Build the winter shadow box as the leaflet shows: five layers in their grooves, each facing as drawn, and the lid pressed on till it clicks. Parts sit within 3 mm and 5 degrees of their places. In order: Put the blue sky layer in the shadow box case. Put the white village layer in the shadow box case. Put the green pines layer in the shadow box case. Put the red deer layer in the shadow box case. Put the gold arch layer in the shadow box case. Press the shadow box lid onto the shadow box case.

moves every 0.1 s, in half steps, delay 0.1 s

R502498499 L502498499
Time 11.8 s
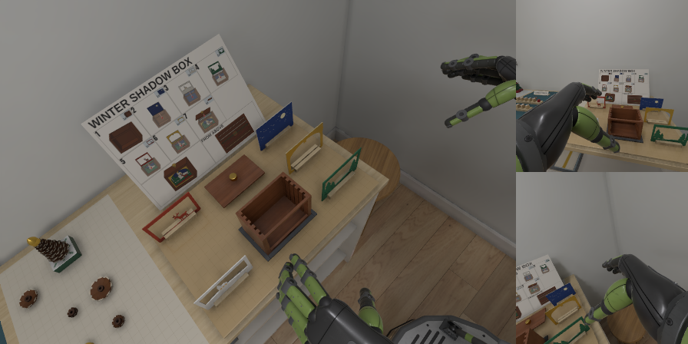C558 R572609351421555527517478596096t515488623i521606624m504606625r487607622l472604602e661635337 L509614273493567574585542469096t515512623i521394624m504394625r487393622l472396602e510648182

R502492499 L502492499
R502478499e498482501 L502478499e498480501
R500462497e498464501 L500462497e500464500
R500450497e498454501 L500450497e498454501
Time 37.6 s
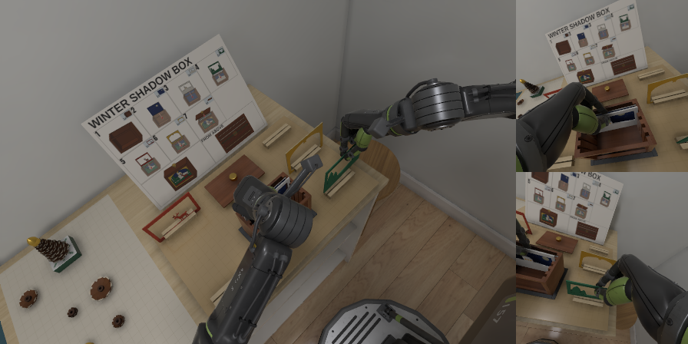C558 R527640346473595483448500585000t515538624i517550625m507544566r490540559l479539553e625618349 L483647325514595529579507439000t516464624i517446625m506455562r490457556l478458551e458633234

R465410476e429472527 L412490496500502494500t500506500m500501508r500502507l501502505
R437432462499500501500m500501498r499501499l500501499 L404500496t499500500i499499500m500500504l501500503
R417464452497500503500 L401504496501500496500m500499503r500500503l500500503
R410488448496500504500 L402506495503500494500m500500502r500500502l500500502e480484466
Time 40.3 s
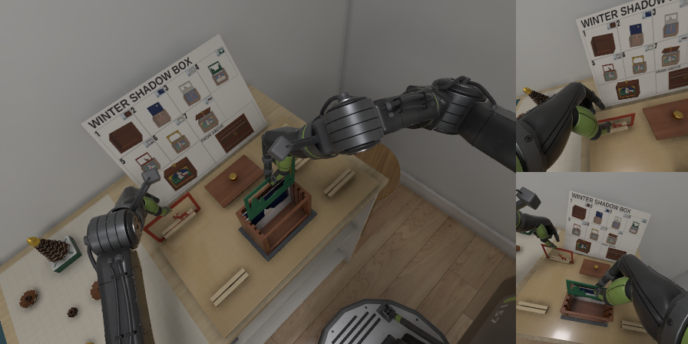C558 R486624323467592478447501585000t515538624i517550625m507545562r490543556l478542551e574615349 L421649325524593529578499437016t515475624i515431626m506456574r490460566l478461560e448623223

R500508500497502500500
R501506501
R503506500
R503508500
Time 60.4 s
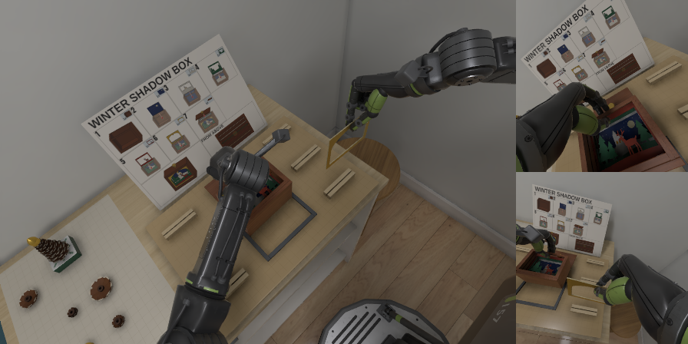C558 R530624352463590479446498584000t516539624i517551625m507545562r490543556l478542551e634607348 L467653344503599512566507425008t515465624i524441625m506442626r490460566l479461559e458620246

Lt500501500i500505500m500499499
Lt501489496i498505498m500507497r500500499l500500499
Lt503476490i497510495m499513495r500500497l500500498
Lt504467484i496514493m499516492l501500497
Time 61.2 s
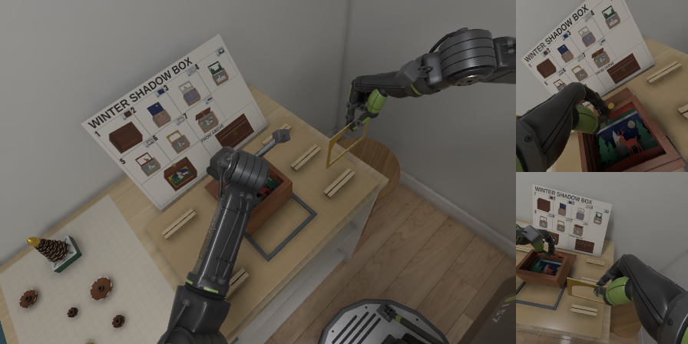C558 R530624352463590479446498584000t516539624i517551625m507545562r490543556l478542551e634607348 L467653344503599512566507425002t515462624i523445625m510445625r490460562l479461556e458620246

L508488488510500509500m495516491r500500497l500500498
L509488487512500511500
L511486485513500512500
L511484485515500513500r500499498l500499498
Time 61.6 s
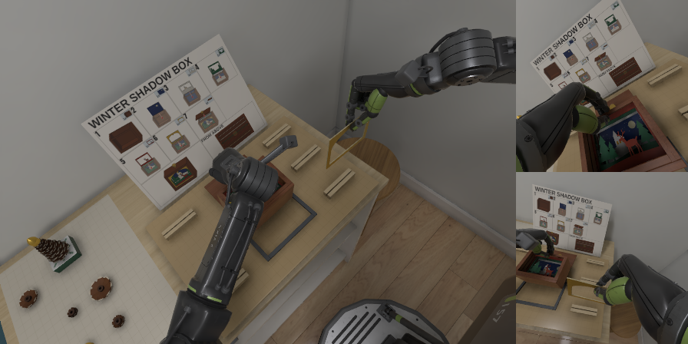C558 R530624352463590479446498584000t516539624i517551625m507545562r490543556l478542551e634607348 L468652343497598518565516426002t516462624i524445625m510445625r490460558l479460553e457621244

L512482484518500516500
L513482482521500519500
L516482479522500520500t504468484i497513495r499498499l500499499
L519484476522500520500
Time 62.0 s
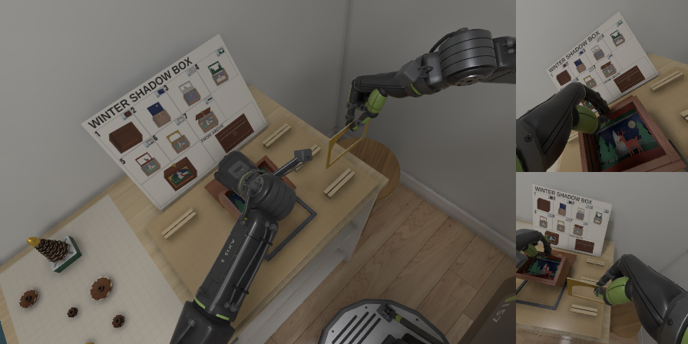C558 R530624352463590479446498584000t516539624i517551625m507545562r490543556l478542551e634607348 L470648340485594531563533429002t516462624i524445625m510445625r491459557l478459551e456624240

L520484475522500520500e498514482
L521488473521500519500e498514482
L520490475519502517500e501514484
Rt501511496i501490496 L517492478516500515500i496512494m495517490r500499500
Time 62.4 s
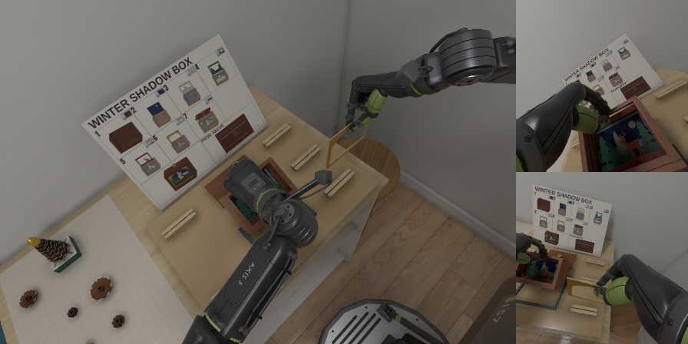C558 R530624352463590479446498584000t516539624i517551625m507545562r490543556l478542551e634607348 L474645336472584546556553437002t516462624i525445625m509445625r490458556l478458551e455627235

L512494484512500511500
L507496490507500507500
L504498493
L501496496
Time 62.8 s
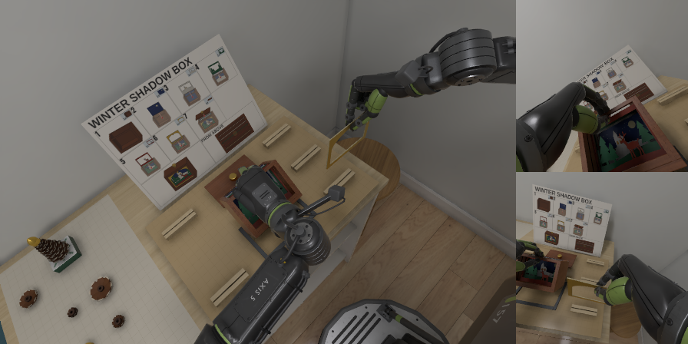C558 R530624352463590479446498584000t515539624i517551625m507545562r490543556l478542551e634607348 L476644333466577554551563442002t516462624i524445625m508445625r490457556l478458550e456630233

hold
hold
hold
L507496493503500506500
L513496485509500511500
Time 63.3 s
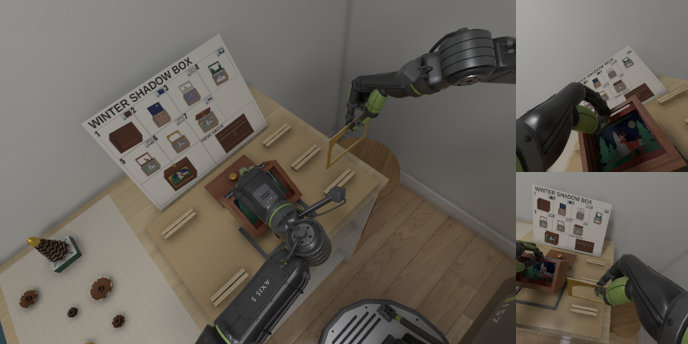C558 R530624352463590479446498584000t515539624i517551625m507545562r490543556l478542551e634607348 L476644333466577554551563442002t516462624i524445625m508445625r490457556l478458550e456630233

L519498479513500515500
L520498475518500516500t505468483i497512495
L523500472521500519500e506518487
L524504471522500520500e508518488
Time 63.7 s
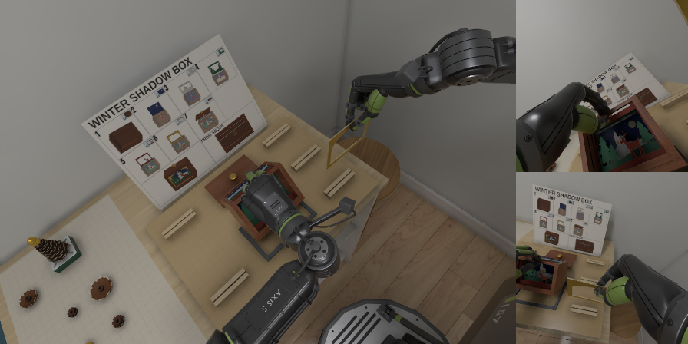C558 R530624352463590479446498584000t515539624i517551625m507545562r490543556l478542551e634607348 L480644330459568561544573448002t516462624i524445625m508445625r490457556l478458550e457634231

L525506469522500520500
L525508469522500520500
L524508471522500520500
L521510473521500519500
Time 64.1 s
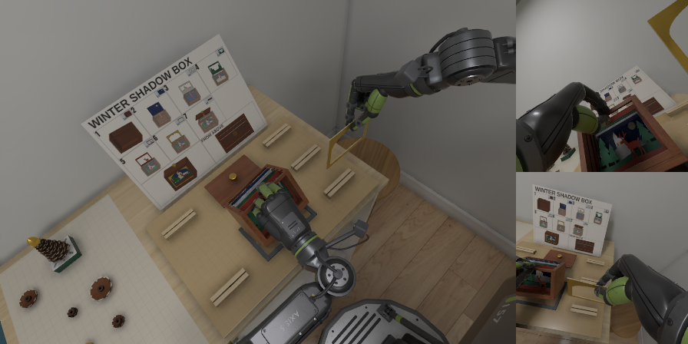C558 R530624352463590479446498584000t515539624i517551625m507545562r490543556l478542551e634607348 L485645324450550570533586462002t516461624i523444625m508445625r490457556l478458550e459638228

L519512474521500516500
L516514477519500515500t504469485m496518490
L512512481515500513500e509510502
L509510484512500511500
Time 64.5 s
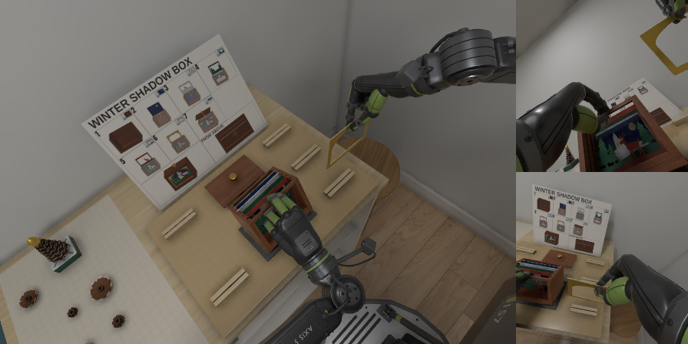C558 R530624352463590479446498584000t515539624i517551625m507545562r490543556l478542551e634607348 L489646319445532577521595476002t516461624i523444625m508445625r490457556l478458550e462643226

L504508490507500507500
L501506493
L498504496501498501500
Lt504470485m497519488
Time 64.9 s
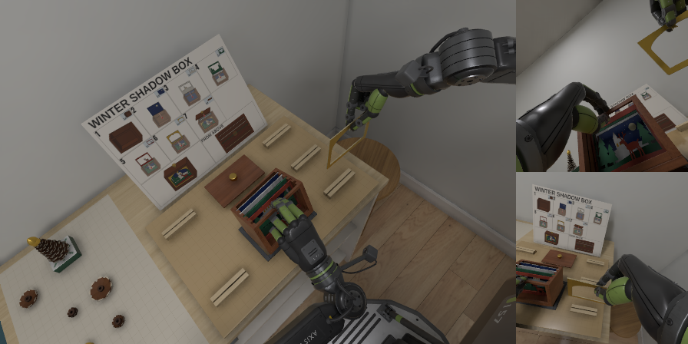C558 R530624352463590479446498584000t515539624i517551625m507545562r490543556l478542551e634607349 L491647317443524579515597482002t516461624i524444625m508444625r490457556l478458550e463644226

hold
L496502499499500499500
Lt504471485m500517490
L494500497
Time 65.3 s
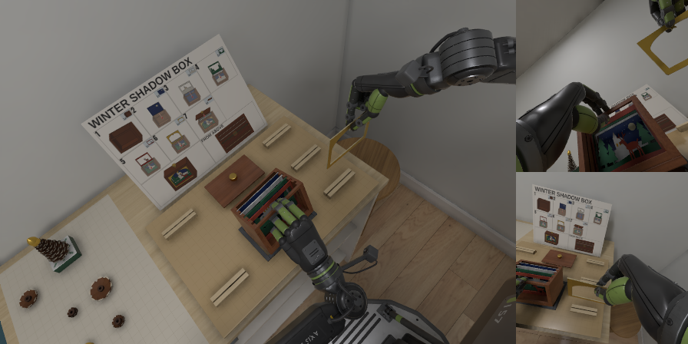C558 R530624352463590479446498584000t515539624i517551625m507545562r490543556l478542551e634607349 L491648317443523579515597482002t516461624i523444625m505444625r490457556l478458550e463644226

L490496502496500496500
L486492506494500495500
L482490511495502493500
L479490514495502493500
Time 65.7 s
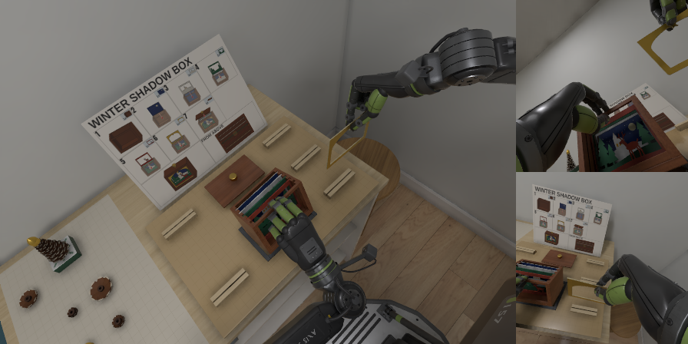C558 R530624352463590479446498584000t515539624i517551625m507545562r490543556l478542551e634607349 L490647318444526579517597480002t516461623i523443625m504444625r490457556l478458550e462643226

L479492514497502497500t503471486
L482496511500502500500
L487500505503502503500
L494502500506500505500
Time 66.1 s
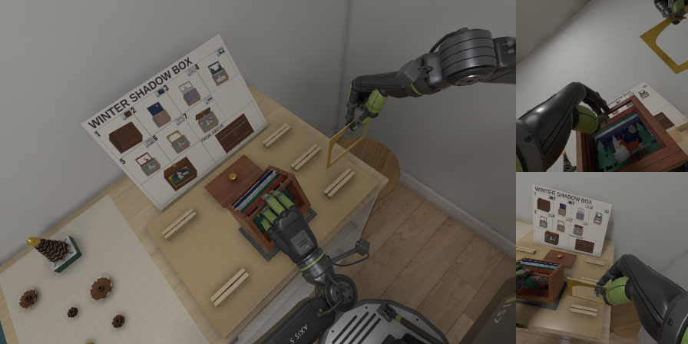C558 R530624352463590479446498584000t515539624i517551625m507545562r490543556l478542551e634607349 L487646322446529579518596478002t516460623i524443625m504444625r490457556l478458550e461641226

L500506494506500505500t502473486i497516493
L502510491509500505500
L505514486512500508500e507506504
L508518483512498511500t501474488m501519490
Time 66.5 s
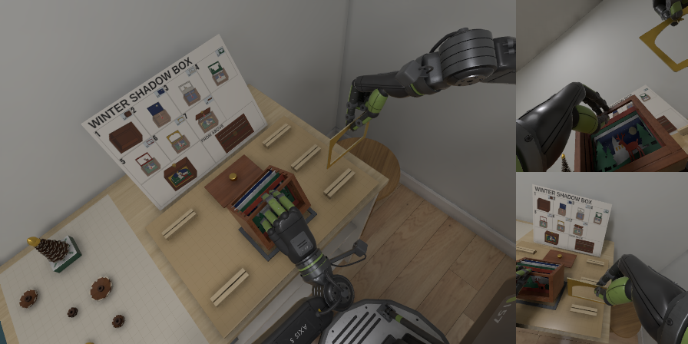C558 R530624352463590479446498584000t515539624i517551625m507545562r490543556l478542551e634607349 L487646322446522581514597482002t516459623i524442626m504443625r490457556l478458550e461642226

L508520480513498512500
L509522478515498513500
L508522480515498513500t501476489i497518492m502521488
L505522483513498512500
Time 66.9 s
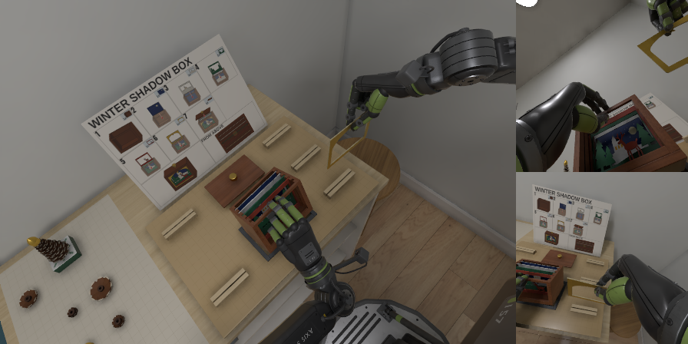C558 R530624352463590479446498584000t515539624i517551625m507545562r490543556l478542551e634607349 L490648318444508583505600493001t516458623i524441626m503442626r490457556l478458550e464645227

L502520486510498509500
L498516490507500507500t499477489
L494512495
hold
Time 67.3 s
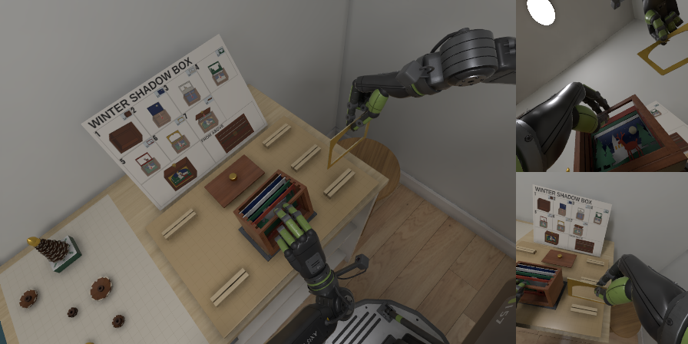C558 R530624352463590479446498584000t515539624i517551625m507545562r490543556l478542551e634607349 L493650315444496583497600503002t516458623i525441626m504442626r490457556l478458550e466647227

hold
L496496496491494495500m501522487
L500486492487492488500
R499498499 L501488493487494488500
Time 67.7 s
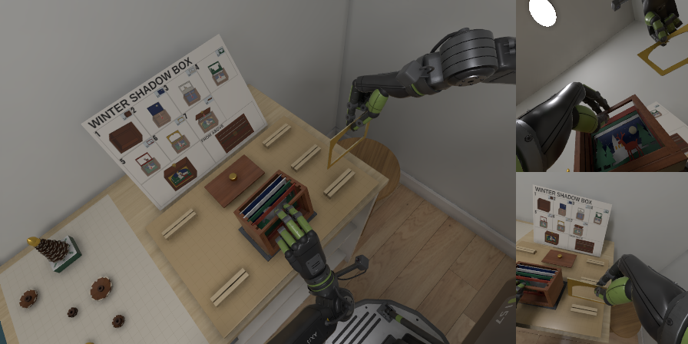C558 R530624352463590479446498584000t515539624i517551625m507545562r490543556l478542551e634607349 L493650315443498582498600501002t516459623i525441626m504442626r490457556l478458550e466647227

L503492494491498492500
L505498491496498496500t499473487i496514494
L508502488497498497500
L508504488
